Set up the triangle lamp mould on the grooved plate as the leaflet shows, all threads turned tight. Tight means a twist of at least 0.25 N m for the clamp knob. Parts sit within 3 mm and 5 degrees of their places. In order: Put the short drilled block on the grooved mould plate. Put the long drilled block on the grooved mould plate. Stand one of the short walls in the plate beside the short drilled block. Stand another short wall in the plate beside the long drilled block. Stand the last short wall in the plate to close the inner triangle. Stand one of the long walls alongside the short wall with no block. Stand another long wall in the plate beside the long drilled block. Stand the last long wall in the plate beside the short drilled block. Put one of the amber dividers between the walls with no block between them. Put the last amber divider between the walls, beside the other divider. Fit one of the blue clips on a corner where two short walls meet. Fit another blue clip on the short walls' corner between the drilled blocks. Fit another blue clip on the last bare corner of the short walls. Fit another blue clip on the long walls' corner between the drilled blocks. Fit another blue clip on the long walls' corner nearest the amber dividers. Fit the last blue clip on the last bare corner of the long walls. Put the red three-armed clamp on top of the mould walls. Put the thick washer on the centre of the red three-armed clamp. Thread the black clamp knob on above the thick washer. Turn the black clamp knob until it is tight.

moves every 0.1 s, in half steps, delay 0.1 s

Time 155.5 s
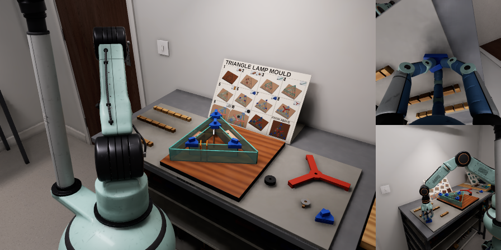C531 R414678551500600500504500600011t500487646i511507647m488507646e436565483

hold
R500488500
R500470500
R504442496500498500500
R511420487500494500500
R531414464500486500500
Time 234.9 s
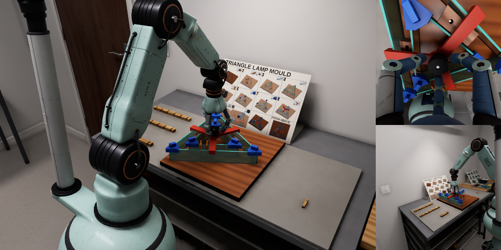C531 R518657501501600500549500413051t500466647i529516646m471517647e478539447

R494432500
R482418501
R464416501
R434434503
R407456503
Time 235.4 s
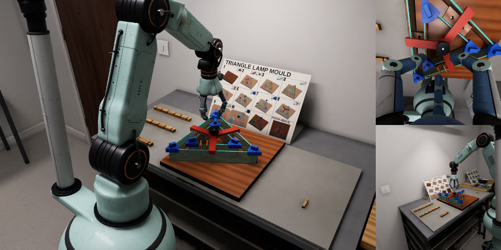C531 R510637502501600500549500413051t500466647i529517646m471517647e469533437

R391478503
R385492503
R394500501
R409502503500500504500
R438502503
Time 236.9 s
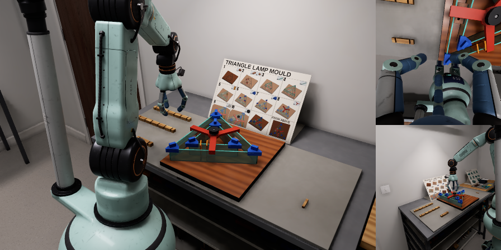C531 R477635502500600500549500413051t500466647i529517646m471517647e459529429

hold
hold
hold
hold
hold
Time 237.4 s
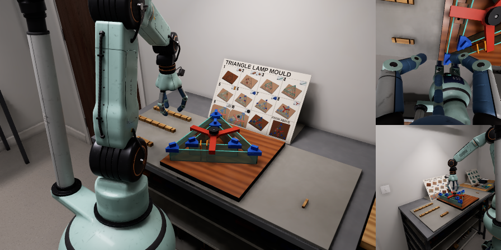C531 R477635502500600500549500413051t500466647i529517646m471517647e459529429

done
